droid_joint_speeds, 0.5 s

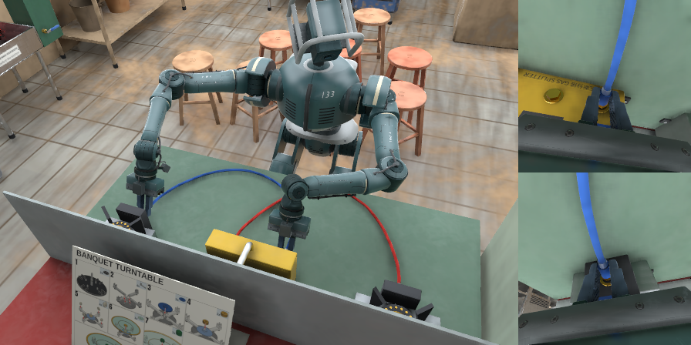R joints 109 53 -119 75 -85 56 -159, 620 -400 52, 44 -1 -90, 0 100 -1, 16. L joints 82 18 -75 76 -120 87 -125, 617 79 54, 41 1 -91, -2 100 0, 16. Torso joints 252. Base. Camera 1234 281 1033, -65 -28 -71, -36 93 -4

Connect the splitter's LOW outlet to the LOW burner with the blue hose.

[-0.07, -0.08, 0.03, -0.15, 0.04, -0.05, -0.07, 1.00, 0.01, -0.05, -0.01, -0.15, -0.02, -0.08, -0.07, 1.00, 0.000, -0.001, 0.000, -0.001]
